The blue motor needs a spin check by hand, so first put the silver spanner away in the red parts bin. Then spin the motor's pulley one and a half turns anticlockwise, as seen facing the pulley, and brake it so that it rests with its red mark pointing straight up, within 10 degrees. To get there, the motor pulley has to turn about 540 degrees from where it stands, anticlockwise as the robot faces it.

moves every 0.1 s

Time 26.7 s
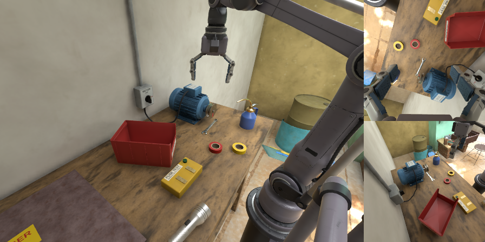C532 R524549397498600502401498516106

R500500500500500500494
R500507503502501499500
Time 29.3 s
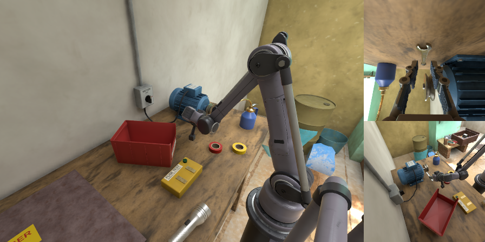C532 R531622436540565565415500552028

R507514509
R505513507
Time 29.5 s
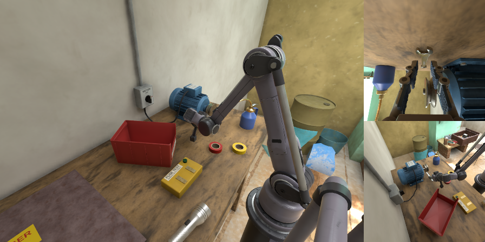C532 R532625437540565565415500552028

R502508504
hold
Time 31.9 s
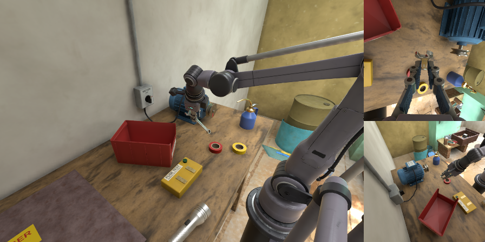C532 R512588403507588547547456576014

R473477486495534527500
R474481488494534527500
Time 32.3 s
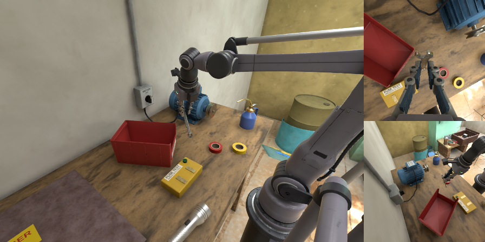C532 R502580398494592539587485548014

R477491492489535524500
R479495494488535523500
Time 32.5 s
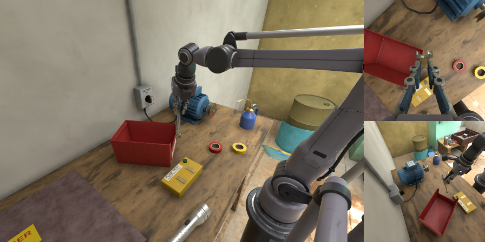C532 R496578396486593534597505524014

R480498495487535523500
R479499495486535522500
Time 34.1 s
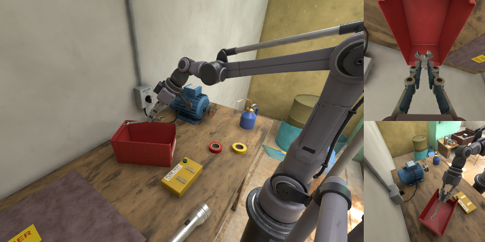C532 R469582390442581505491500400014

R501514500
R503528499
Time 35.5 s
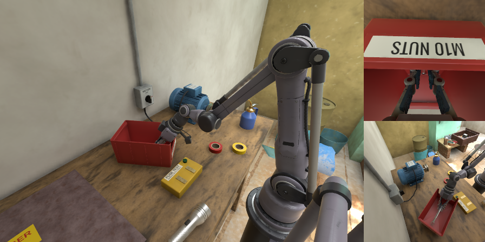C532 R470622390441581505491500400014

R500509500
R500503500
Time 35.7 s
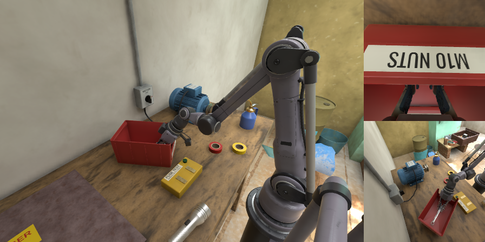C532 R470625390441581505491500400014

hold
hold
R500501500500500499514
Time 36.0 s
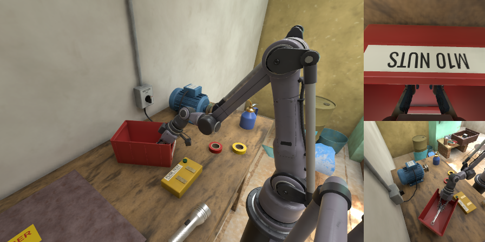C532 R470625390441581505491500400014

hold
R500501500
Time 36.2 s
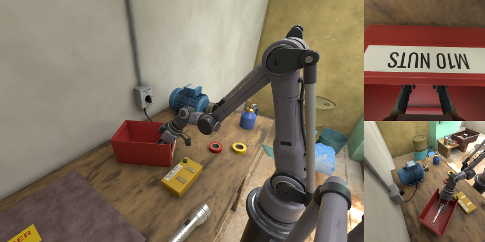C532 R470625390442581505491500400028

hold
hold
hold
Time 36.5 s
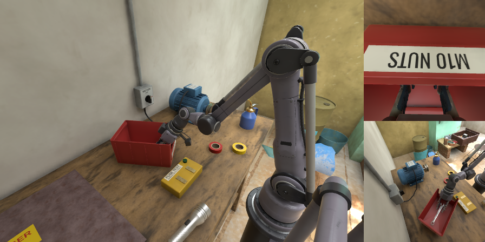C532 R470626390442581505491500400028

R500484500
R501466500
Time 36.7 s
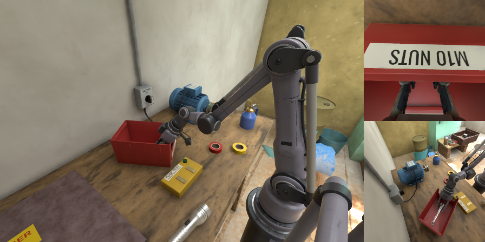C532 R470623390442581505491500400028

R504451500
R509444501502499500496
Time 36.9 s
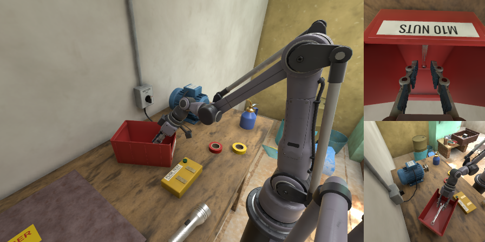C532 R471613390442582505491500400028

R517453503510493496500
R526468506518486491495
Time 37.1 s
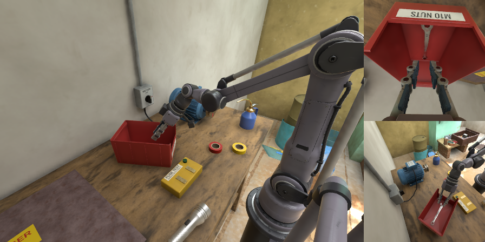C532 R474602391444583508496506400024

R533481508523481488500
R539490510526479486495
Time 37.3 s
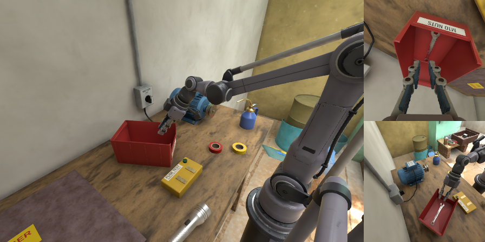C532 R481598393450585515511523403019

R545497517525478485500
R549501525524478483500
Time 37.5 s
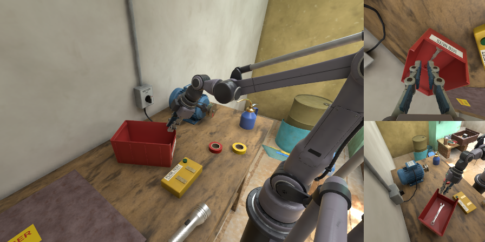C532 R488597395454586522524535410014

R542503525523479481500
R533504522522479480497
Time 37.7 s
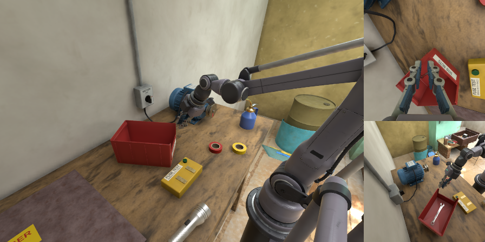C532 R500597402463587532548548427014

R528505520521479479500
R526505520520479478500
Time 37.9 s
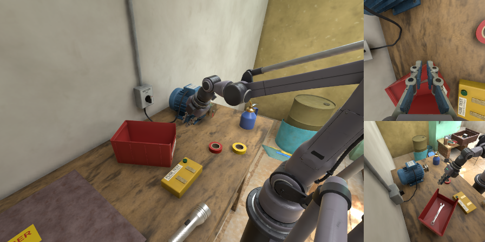C532 R505598406468586539562550439011

R526505521519479477500
R527506522518480475500
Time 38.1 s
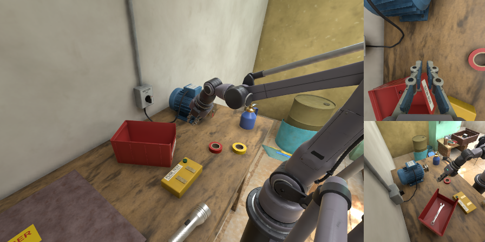C532 R510599410475584547578547458011

R528506524517481474500
R529506525516481473497
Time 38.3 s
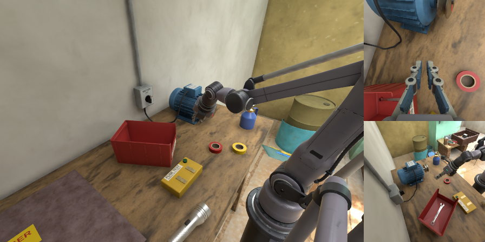C532 R516600415483581556591535477011

R530507526515481472500
R530508527514482472500
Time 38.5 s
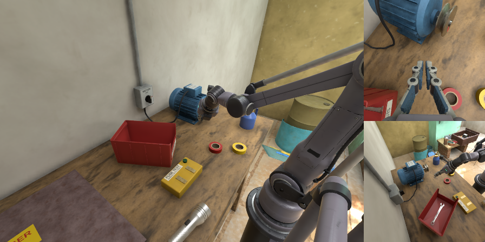C532 R524602423491575565599513498005

R531508528513483470500
R531508528512484469500
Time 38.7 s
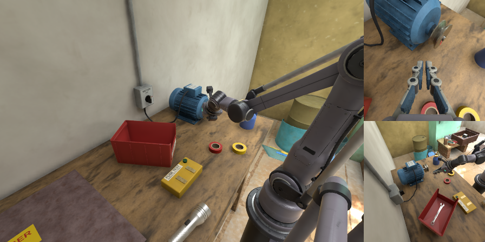C532 R531604429498569572599491511005

R530508528510485469500
R530508527509486468495
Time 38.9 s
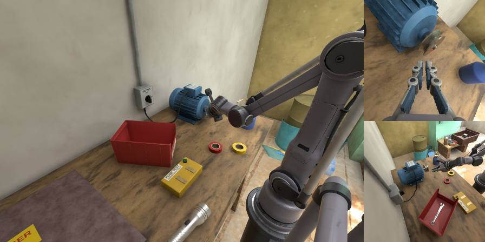C532 R537606435504562578592467521005

R529507526509487467500
R526506523508489468500
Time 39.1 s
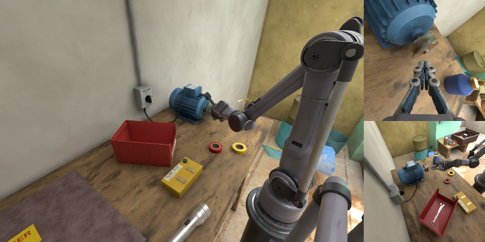C532 R542607440509556582582450526000

R520506519506492474500
R515506516504494481500
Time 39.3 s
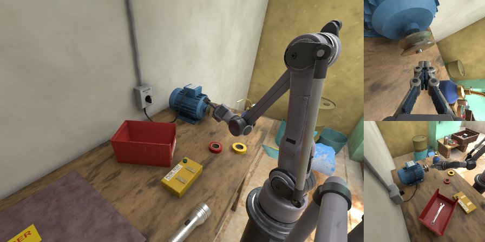C532 R548609445515547587564428528000

R511507519502497490500
R508508522
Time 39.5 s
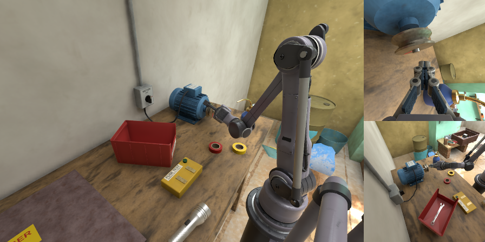C532 R550610448516544588557423528000

R505506515
hold
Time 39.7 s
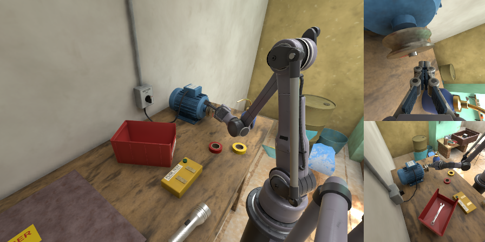C532 R551611453517544588556422528000

hold
hold
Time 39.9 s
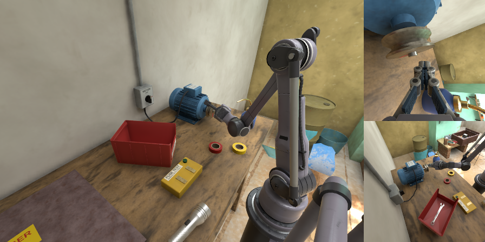C532 R552612453517544588556422528000

R494499504
R489498509
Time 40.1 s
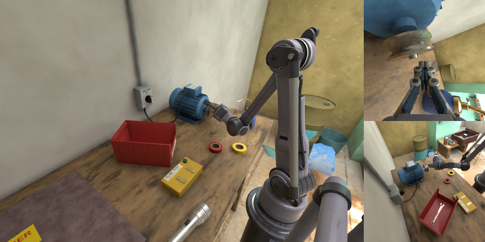C532 R550611454517544588556422528000

R489499509
R492500506
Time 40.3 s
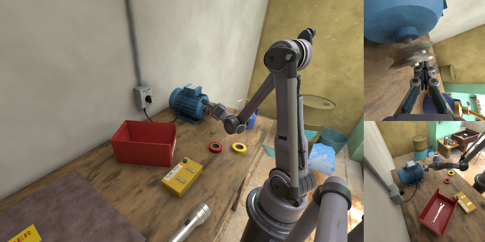C532 R548611456517544588556422528000

R495500503
hold
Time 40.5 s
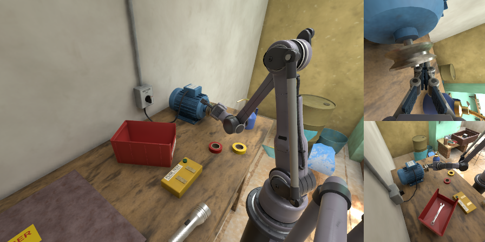C532 R548611456518544588556422528000

hold
R498496503
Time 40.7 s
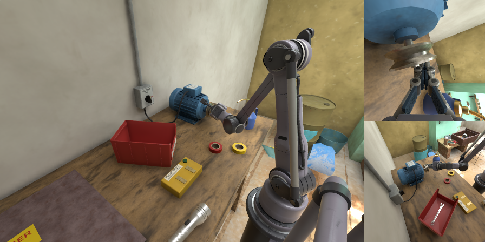C532 R548611456518544588556422528000

R499491502
R498484500
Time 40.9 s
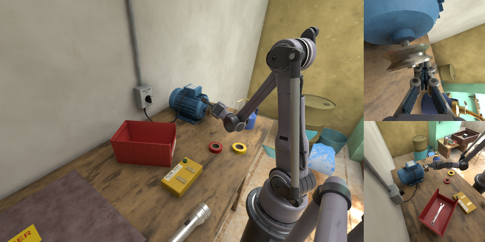C532 R548609456518544588556422528000

R495479497
R490479490
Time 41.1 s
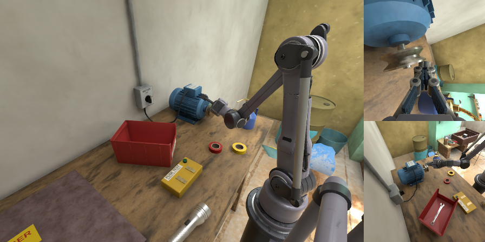C532 R547604455517544588556422528000

R485483483
R482493479
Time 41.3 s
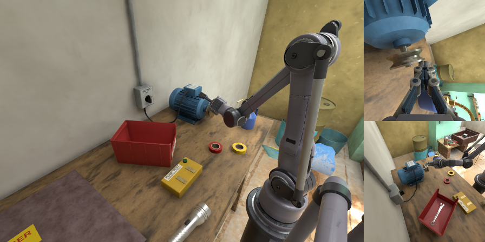C532 R544601451517544588556422528000

R481503479
R484514482
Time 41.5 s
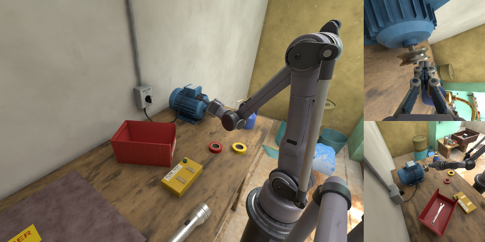C532 R541603446518544588556422527000

R488523488
R495528497
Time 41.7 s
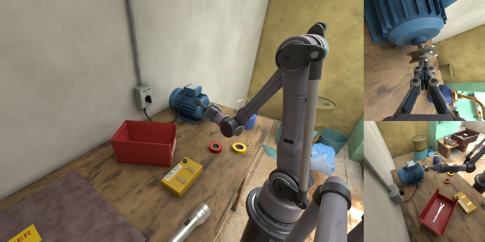C532 R539608444518543588556422527000

R501528506
R508522515
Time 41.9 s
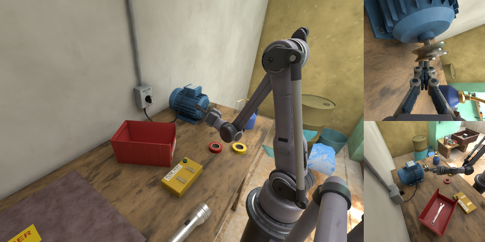C532 R540613445517543588556422527000

R513515521
R515503524
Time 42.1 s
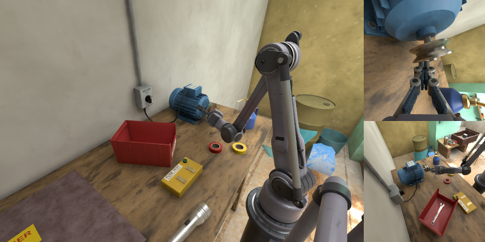C532 R544616450517544588556422528000

R514492523
R510481517
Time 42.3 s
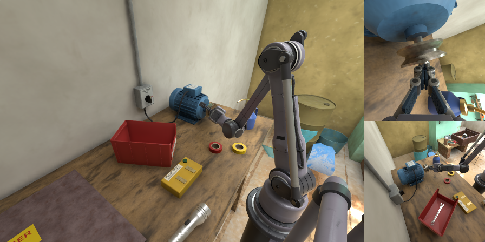C532 R547613454517544588556422528000

R506474511
R499472501
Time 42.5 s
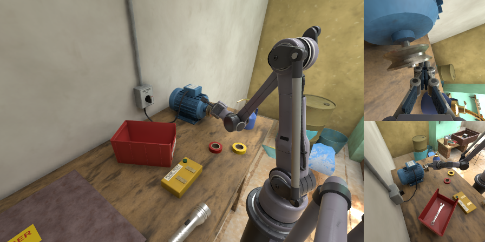C532 R548607456517545588556422528000

R492474493
R486481485
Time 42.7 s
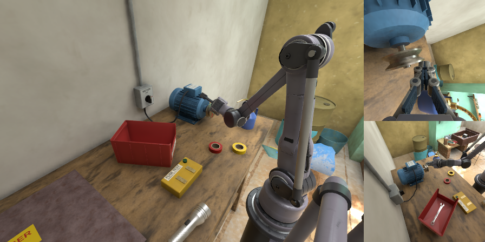C532 R546602453517545588556422528000

R482490480
R481502479
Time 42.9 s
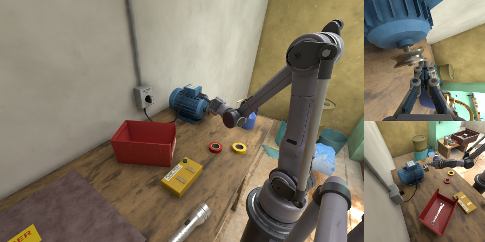C532 R543601448518544588556422528000

R483513481
R488522487
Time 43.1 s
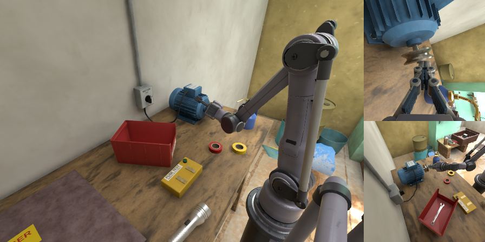C532 R540604444518544588556422527000

R493526494
R498523501
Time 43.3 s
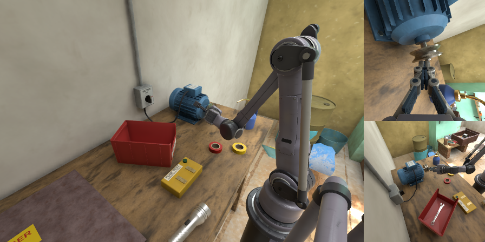C532 R539610444518543588556422527000

R501518505
R502512506
